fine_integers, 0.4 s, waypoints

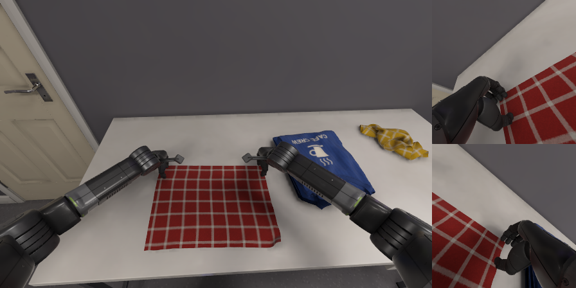R 557 -211 860, 3 0 -100, 100 -5 3, 39, tips 15 20 124, 21 74 126, 4 74 125, -13 75 122, -28 77 109. L 583 180 835, 3 0 -100, -100 -3 -3, 37, tips 15 -21 124, 21 -73 125, 4 -73 125, -13 -72 122, -27 -73 109. Base. Head -3 45. Camera 73 -5 1486, 71 -4 -70, -5 -100 0
55656,-21078,86006,22587,21504,331,3934,1517,1964,12405,2103,7409,12551,397,7388,12515,-1257,7478,12171,-2805,7715,10947,58327,17969,83522,-22492,21727,-334,3711,1516,-2061,12370,2077,-7284,12518,419,-7259,12515,-1286,-7171,12177,-2741,-7341,10949,0,0,0,-513,7805

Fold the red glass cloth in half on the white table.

55637,-20810,84492,22617,21507,313,3978,1523,1921,12437,2105,7344,12503,394,7444,12519,-1260,7532,12168,-2798,7763,10948,58291,18033,83276,-22484,21712,-338,2617,1557,-2726,12381,2078,-6821,12418,420,-6957,12453,-1285,-6659,12176,-2745,-6755,10949,22,-3,0,-511,7811
